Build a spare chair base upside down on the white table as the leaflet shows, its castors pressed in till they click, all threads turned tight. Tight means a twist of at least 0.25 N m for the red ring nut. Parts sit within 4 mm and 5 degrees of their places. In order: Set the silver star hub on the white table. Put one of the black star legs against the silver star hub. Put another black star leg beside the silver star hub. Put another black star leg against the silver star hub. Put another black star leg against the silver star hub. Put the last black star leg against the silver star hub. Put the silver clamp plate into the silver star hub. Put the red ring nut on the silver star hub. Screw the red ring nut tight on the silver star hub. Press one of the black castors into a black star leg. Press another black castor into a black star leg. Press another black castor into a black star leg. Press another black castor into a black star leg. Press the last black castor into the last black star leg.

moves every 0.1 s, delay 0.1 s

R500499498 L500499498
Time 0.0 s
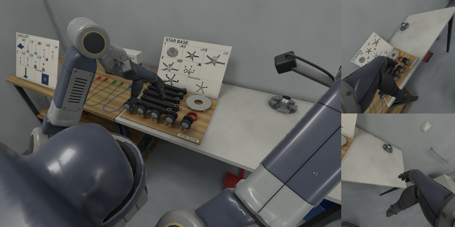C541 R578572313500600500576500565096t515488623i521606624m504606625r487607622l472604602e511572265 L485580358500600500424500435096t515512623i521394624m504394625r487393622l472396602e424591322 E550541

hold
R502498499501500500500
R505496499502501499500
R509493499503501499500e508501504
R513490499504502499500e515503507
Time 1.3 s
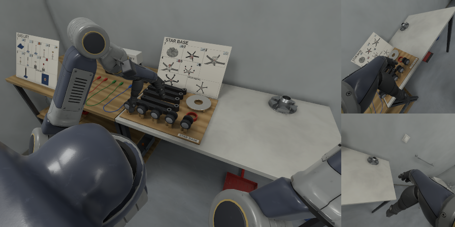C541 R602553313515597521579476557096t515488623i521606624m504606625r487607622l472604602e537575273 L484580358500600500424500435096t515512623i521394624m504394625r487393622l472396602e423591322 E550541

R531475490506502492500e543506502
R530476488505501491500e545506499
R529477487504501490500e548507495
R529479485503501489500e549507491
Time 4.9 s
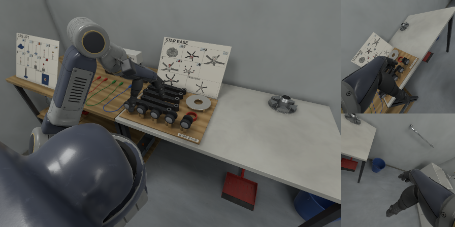C540 R655571221500600500576500565096t515488623i521606624m504606625r487607622l472604602e607573155 L484580358500600500424500435096t515512623i521394624m504394625r487393622l472396602e423591323 E550541

R499500499
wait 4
R499499499
R498499499
hold
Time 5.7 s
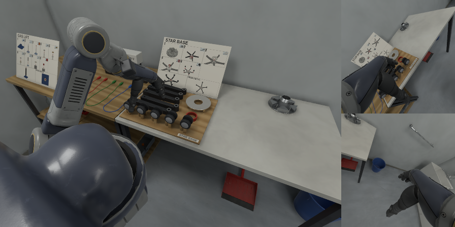C540 R655572221500600500576500565096t515488623i521606624m504606625r487607622l472604602e606572154 L484580358500600500424500435096t515512623i521394624m504394625r487393622l472396602e423591323 E550541

R499499499
hold
hold
B501500501
B506499503
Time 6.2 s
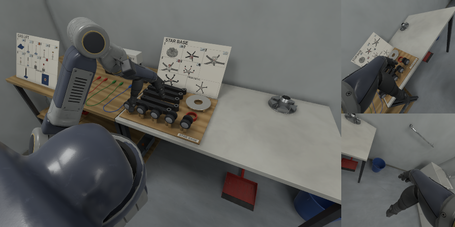C540 R654572221500600500576500565096t515488623i521606624m504606625r487607622l472604602e606572154 L484580358500600500424500435096t515512623i521394624m504394625r487393622l472396602e423591323 E550541

B513498507
B521497511
B528496515
B535495519
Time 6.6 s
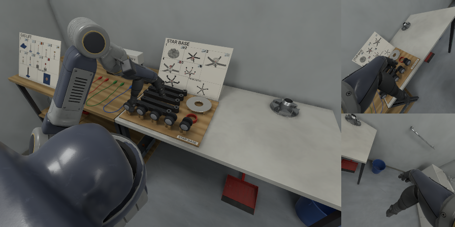C540 R655571221500600500576500565096t515488623i521606624m504606625r487607622l472604602e605572153 L485580358500600500424500435096t515512623i521394624m504394625r487393622l472396602e423591323 E550541

B542494523
R500500500 B547494526
B551494528
B555493530
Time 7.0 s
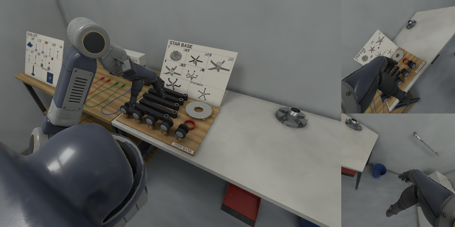C540 R655572221500600500576500565096t515488623i521606624m504606625r487607622l472604602e603572152 L484580358500600500424500435096t515512623i521394624m504394625r487393622l472396602e422591323 E550541

B559492532
B561492533
B562493533
B562493534
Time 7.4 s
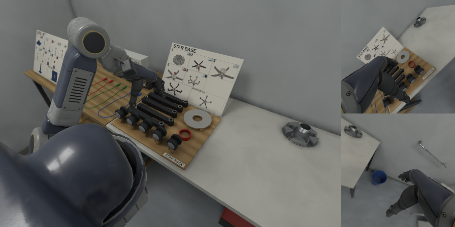C540 R654572221500600500576500565096t515488623i521606624m504606625r487607622l472604602e602572151 L484580358500600500424500435096t515512623i521394624m504394625r487393622l472396602e421591322 E550541

B561493534
B559493532
B556493530
B552493529
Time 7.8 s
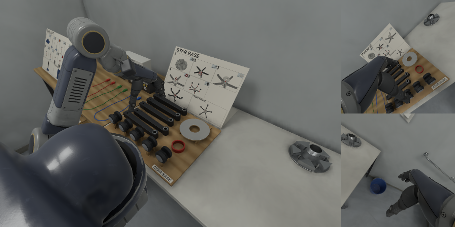C541 R654572221500600500576500565096t515488623i521606624m504606625r487607622l472604602e602572151 L484580358500600500424500435096t515512623i521394624m504394625r487393622l472396602e421591322 E550541

B547493526
B542494523
B537495520
B530496517
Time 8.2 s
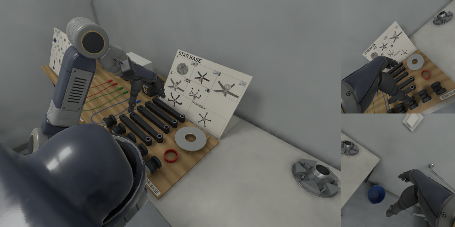C541 R654572221500600500576500565096t515488623i521606624m504606625r487607622l472604602e603572152 L484580358500600500424500435096t515512623i521394624m504394625r487393622l472396602e421591322 E550541

B523497513
B515498508
B507499504
hold
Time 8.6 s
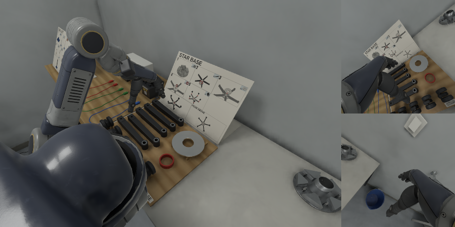C541 R654572220500600499576500565096t515488623i521606624m504606625r487607622l472604602e605572153 L484580358500600500424500435096t515512623i521394624m504394625r487393622l472396602e422591322 E550541

hold
hold
hold
hold
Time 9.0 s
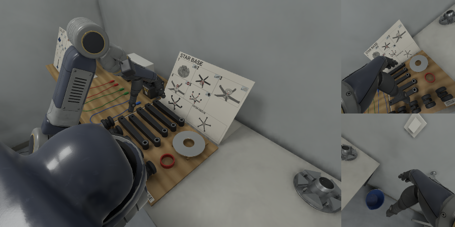C540 R654571221500600500576500565096t515488623i521606624m504606625r487607622l472604602e606572154 L484580358500600500424500435096t515512623i521394624m504394625r487393622l472396602e423591323 E550541

hold
hold
hold
E490504
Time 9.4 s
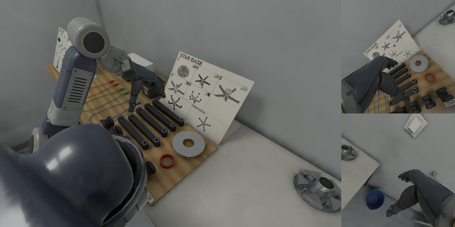C540 R654572221500600500576500565096t515488623i521606624m504606625r487607622l472604602e606572154 L484580358500600500424500435096t515512623i521394624m504394625r487393622l472396602e423591323 E550541

E465515
E431529
E402542
E385548
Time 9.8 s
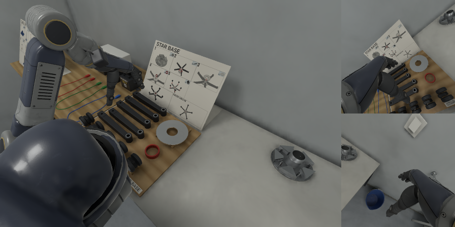C545 R654570249500600500563500578096t515488623i521606624m504606625r487607622l472604602e618571175 L462579353500600500437500422096t515512623i521394624m504394625r487393622l472396602e408589307 E539545

E387548
E407539
E441525
hold
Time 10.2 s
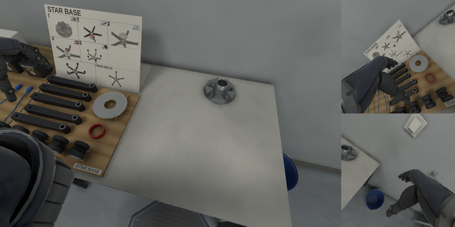C556 R630567317500600500521500598096t515488623i521606624m504606625r487607622l472604602e632568235 L412575324500600500479500402096t515512623i521394624m504394625r487393622l472396602e384586259 E513556

hold
hold
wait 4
Lr500501500
Li501500500m501500500r500518501l500505503
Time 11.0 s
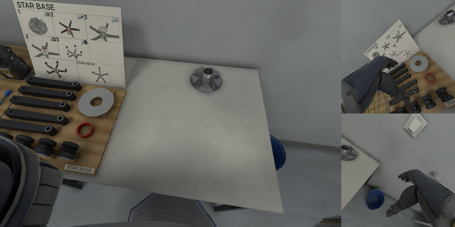C558 R625566326500600500515500599096t515488623i521606624m504606625r487607622l472604602e632567244 L406575318500600500485500401096t515512623i521394624m504394625r487393622l472396602e383586251 E509558

Li502500500r501548490l503533506
Lm502500500r502563461l507560489
Li502500500r502545449l507558460
Lr501519459l502531454
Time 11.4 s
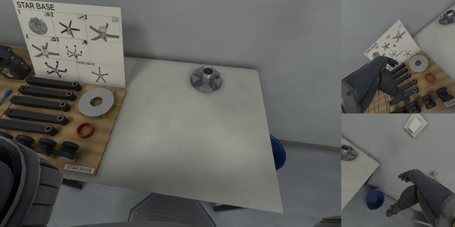C558 R625566326500600500515500599096t515488623i521606624m504606625r487607622l472604602e632567244 L406575318500600500485500401096t515512623i523394624m506394625r489452599l477444602e383586251 E509558

Ll501506468
Lr501501496l500499491
Lr501500498l501500498
L501500501r500500498l501500498
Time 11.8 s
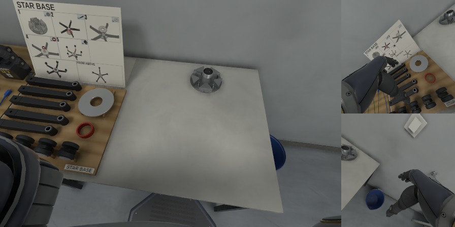C558 R625566326500600500515500599096t515488623i521606624m504606625r487607622l472604602e632567244 L406575318500600500485500401096t515512623i524395624m506394625r490460570l478461562e383586251 E509558

L502500505500501499500r500500496
L505500510500503498500r500500498
L509500516500505498500r500500498
L512501522500506497500
